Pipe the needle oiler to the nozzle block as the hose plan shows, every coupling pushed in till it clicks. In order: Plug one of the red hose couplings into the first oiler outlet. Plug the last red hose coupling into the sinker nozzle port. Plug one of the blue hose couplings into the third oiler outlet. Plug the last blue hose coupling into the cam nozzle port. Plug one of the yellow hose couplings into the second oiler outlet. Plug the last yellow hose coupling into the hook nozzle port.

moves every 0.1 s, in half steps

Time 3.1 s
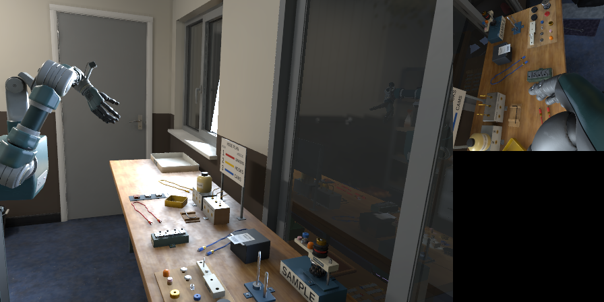C512 R380537609571550550529543415096t515488623i521606624m504606625r487607622l472604602e355506529

R497500501
Rm500498500
Ri498500500m500481499r500489501l500498501
Ri496500500m500456485r500458494l502476507
Ri495500500m502444462r502436467l506446496
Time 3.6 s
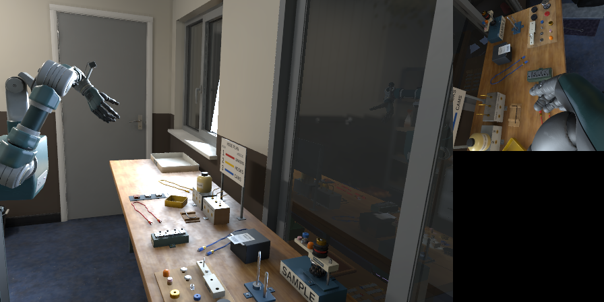C512 R380537609571550550529544415087t515488623i518605624m504574618r487579621l473591608e356506530

Rm502457456r503447447l507438468
Ri498500500m502481467r502475452l504461454
Rl501488464
Rm500499493l501500483
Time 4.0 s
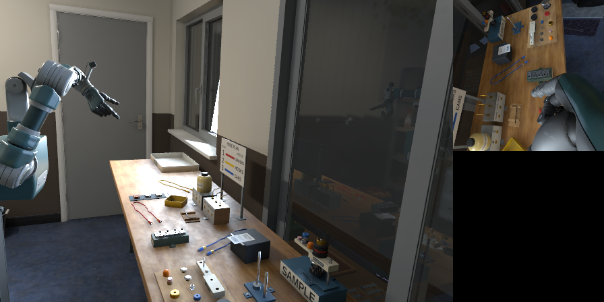C512 R380537609571550550529544415072t515488623i516605624m506544578r490540568l478539564e355506530

Rm500500496l501500495
Rr500500499l501499497
R500504500503498503500l500500498
R504512502508498510500
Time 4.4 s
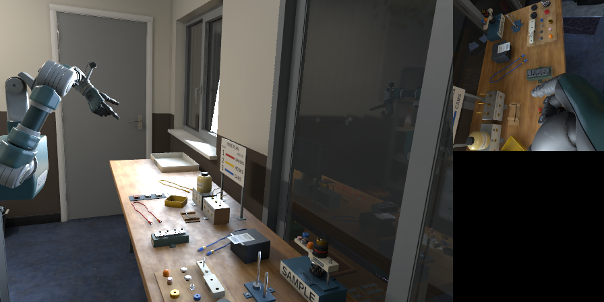C512 R380538609570550551529545416072t515488623i516605624m506544575r490540566l478539560e356506529

R509520504512496517500e523506484
R512528508517494525500e530508478
R511536509523494532500e540514470
R512540512529496538500e550520463
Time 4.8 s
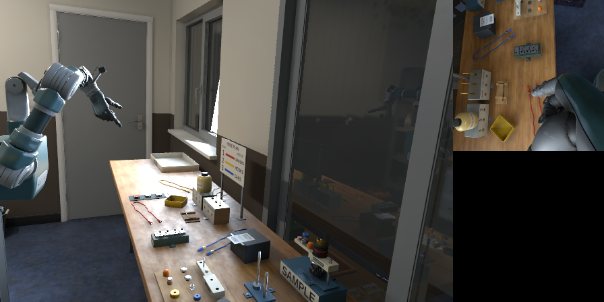C512 R382545611557555561521562425072t515488623i516605624m506544575r490540566l478539560e363508525

R511544514535496545500e557526458
R509544515540498551500e564534452
R507540514544502558500e567542445
R507534514548506564500e567550441
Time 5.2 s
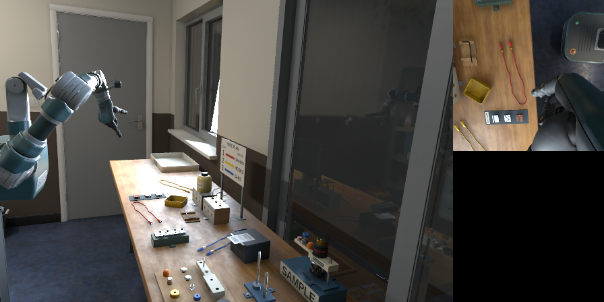C512 R384554615536552578490585448072t515488623i516605624m506544575r490540566l478539560e376515515

R508528512551510567500e568558434
R513518510555516572500e567568430
R523508508557524577500e562576427
R537500501557530581500e555584424
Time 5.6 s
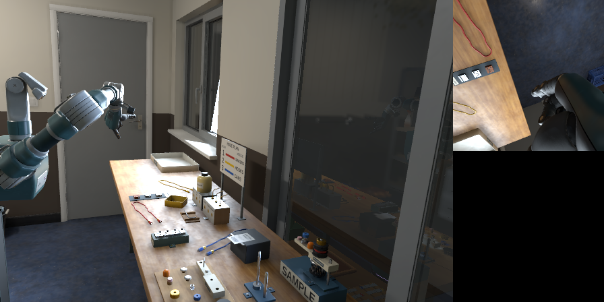C512 R388556618525533591439578489072t515488623i516605624m506544575r490540566l478539560e389528500

R553496491556536583500e548590421
R570496482555544582500e538594418
R589502468552550583500e526596419
R606512456550554582500e515596419
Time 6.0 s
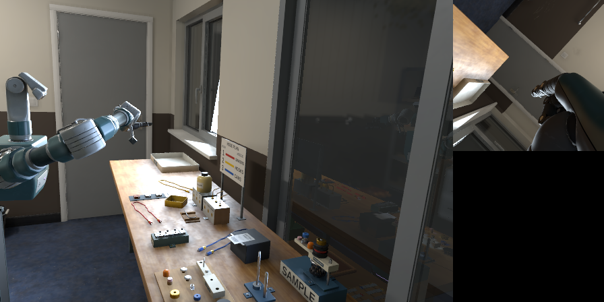C512 R406555612542516590410523538072t515488623i516605624m506544575r490540566l478539560e397547483

R620526441547558581500e504594420
R625542425541560578500
R624560412536562574500
R618576400532564570500
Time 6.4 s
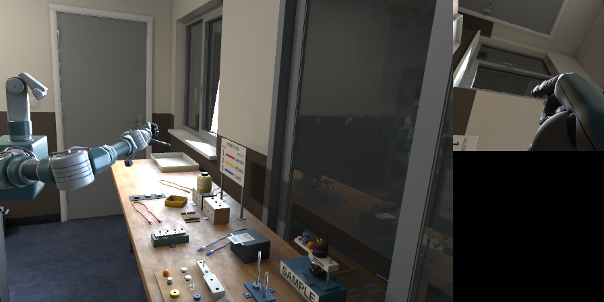C512 R434566594567524570442460571072t515488623i516605624m506544575r490540566l478539560e396566466

R607592391527564565500
R590602385523562561500
R573606384517558554500
R556604387512554550500
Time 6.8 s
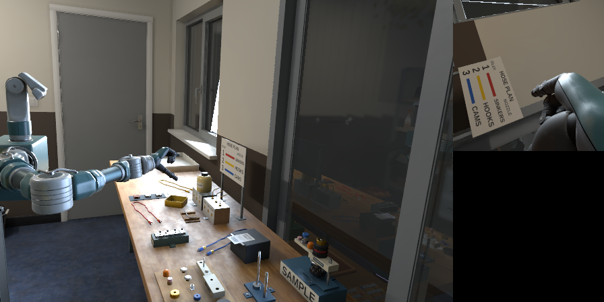C512 R454589568577548542500434575072t515488623i516605624m506544575r490540566l478539560e388578453

R538600394509550544500
R522590404506544536500
R512578417504538530500e470524473
R506562434502530525500e478520481
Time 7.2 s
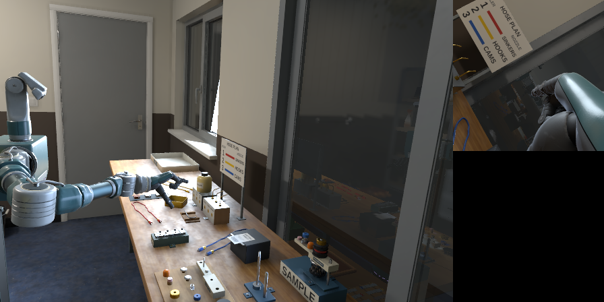C512 R459607549572565524537435567072t515488623i516605624m506544575r490540566l478539560e381583445

R500546452501522518500
R499528469499514511500
R498512486500508504500
hold
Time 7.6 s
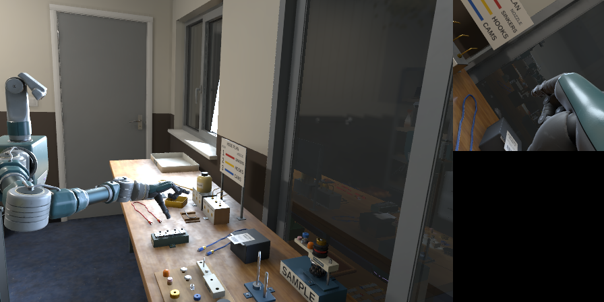C512 R459615540568572516550439561072t515488623i516605624m506544575r490540566l478539560e378585443

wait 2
R497498503
hold
R494498504
R494496504
hold
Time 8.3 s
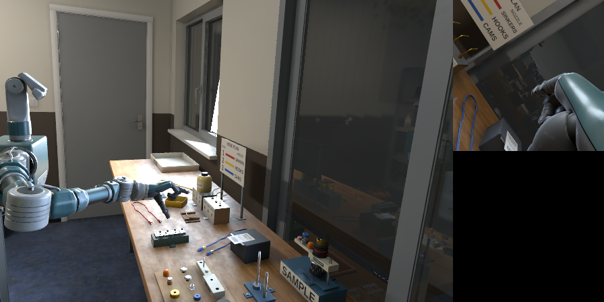C512 R459614541568572516550439561072t515488623i516605624m506544575r490540566l478539560e378585443

hold
hold
B501502501
B504511505
B510524512
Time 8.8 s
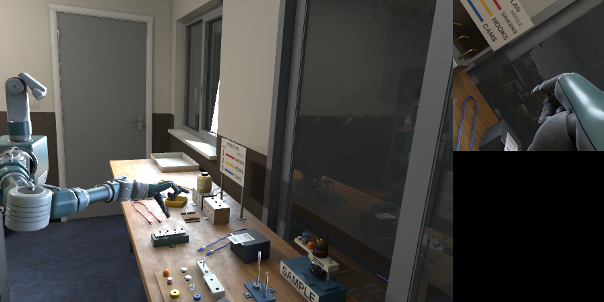C512 R459614542568571517550438561072t515488623i516605624m506544575r490540566l478539560e379585445

B515538519
B519548525
B521554528
B522556528
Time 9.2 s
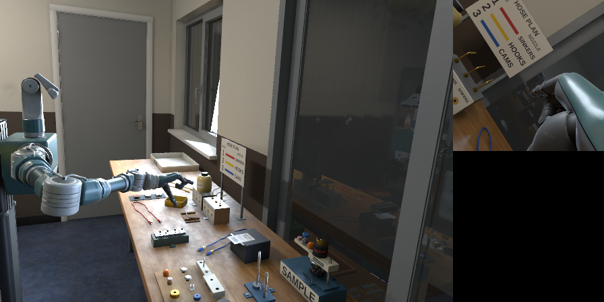C512 R461614575567572521546439565072t515488623i516605624m506544575r490540566l478539560e388585472

B520553526
B517546523
B513535518
B509522511
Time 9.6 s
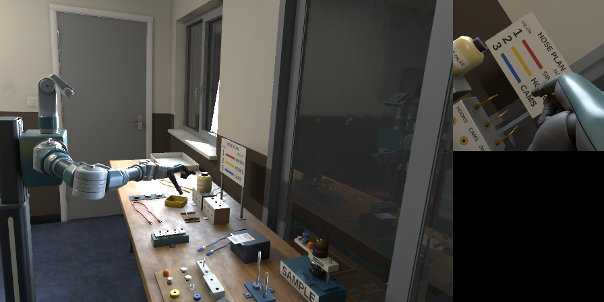C512 R461614606565572525541439567072t515488623i516605624m506544575r490540566l478539560e394585499

B504508504
hold
hold
R498500503
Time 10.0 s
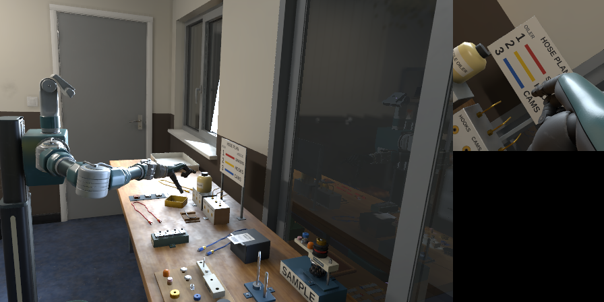C512 R461614611565572526541439568072t515488623i516605624m506544575r490540566l478539560e395585502

hold
hold
hold
hold
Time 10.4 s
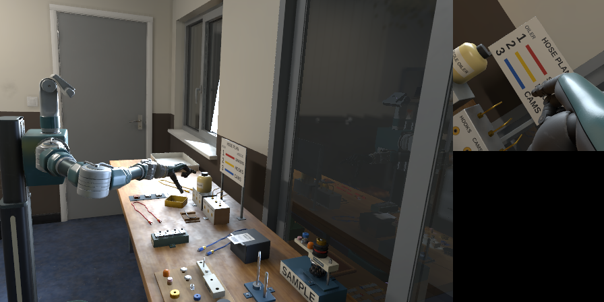C512 R461614612565572526540439568072t515488623i516605624m506544575r490540566l478539560e396585503

hold
R487512501495504504500t500505501i499495501
R477526502489508509500t500511501i499489501
R463544502481514514500t500511501i500489501
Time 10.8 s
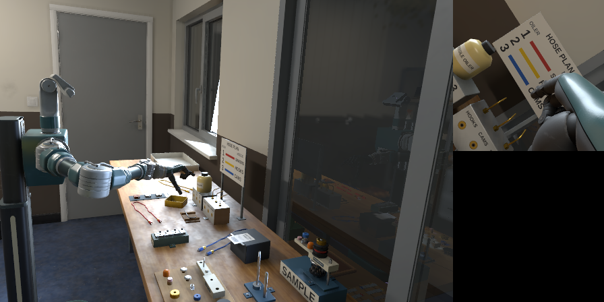C512 R459617611563575522544443569064t515493624i515600625m506544575r490540566l478539560e396585504

R450560503476520518500t500511500i500488497
R438576503469526522500t500510495i500487488
R432586501465528525500t500512488i501486483e543508566
R430590502461530522500t500512483i501489486e548510580
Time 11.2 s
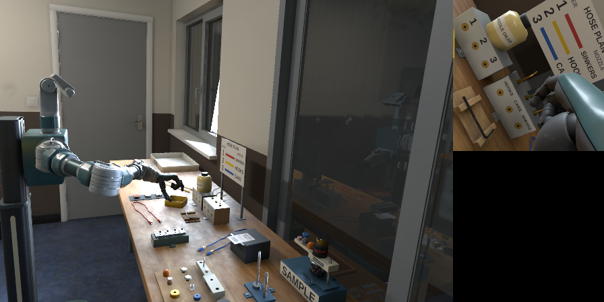C512 R448631610554584499561462569043t515506622i515584618m506544575r490540566l478539560e403586513

R432588501461530520500t501509486i502490493e547522593
R437580501462528518500t501511492i501490498e539530593
R442570500467526514500t501511498i501489500e530530585
R457552500475520510500t501512499e520524568
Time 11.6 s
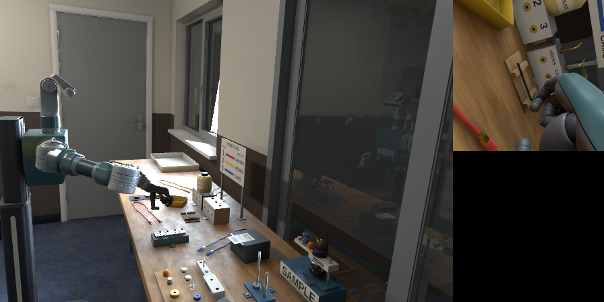C512 R433651609536585462580492559020t517521607i517569608m506544575r490540566l478539560e412592533

R468536501481512507500i501495500e511518548
R483518501491506503500t501505500i501496500
Rt500504500
Rt500501499i501492497m500500498r500501499l501500499
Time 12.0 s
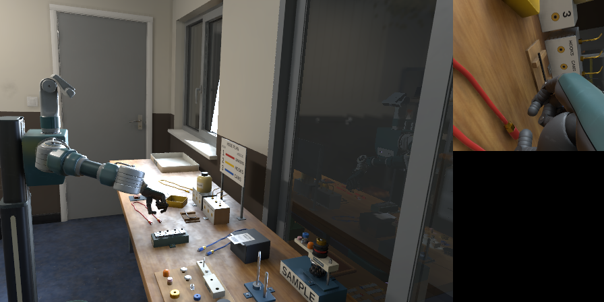C512 R429656608531583453584500555009t518530607i518563608m506544575r490540566l478539560e413594539

Rt500497500i500499500m500500499r500501500l501500500
Rt500501500i499499500
Rt501509497i501494497m500500499r500500499l500500499
Rt500501500i500501500m500500501r500499500l500501500
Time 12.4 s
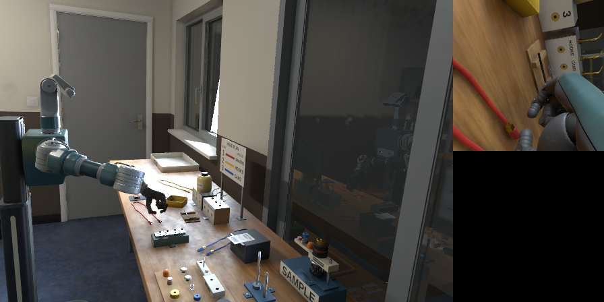C512 R429656608531583453584500555005t517532606i518560607m506544573r490540566l479539560e413594539

R500500500t500500501l500500501
Rt500497502i499505502r500500501l500500501
hold
hold
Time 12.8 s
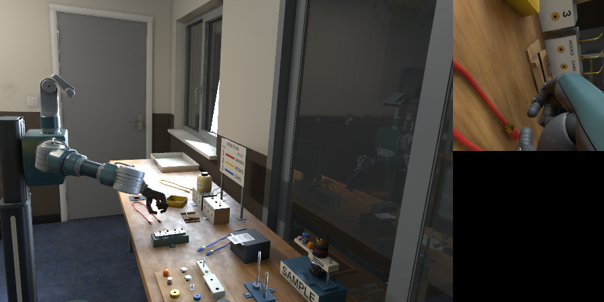C512 R429656608531583453584500555006t518532607i518562607m506544574r490540566l479539560e413594539

R495508504
R491520506
R491528506
R492530504
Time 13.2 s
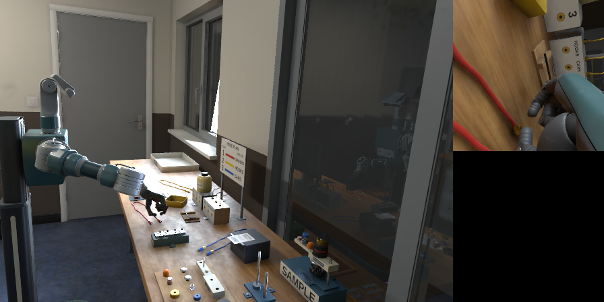C512 R428659609531583453584500555006t518532607i518562608m506544574r490540566l478539560e413597540

R494526501
R496518499
R497510501
hold
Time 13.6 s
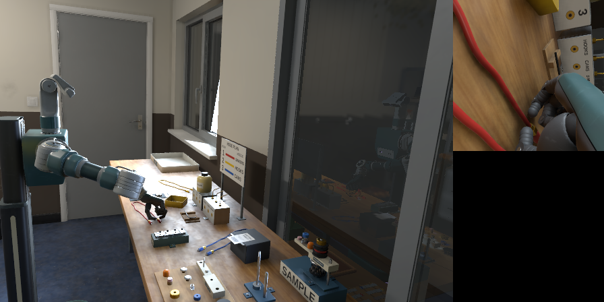C512 R428664609531583453584500555006t518532606i518562608m506544574r490540566l478539560e413599541

hold
Rt500503500i500498500
Rt500505500i500496500
R497502501
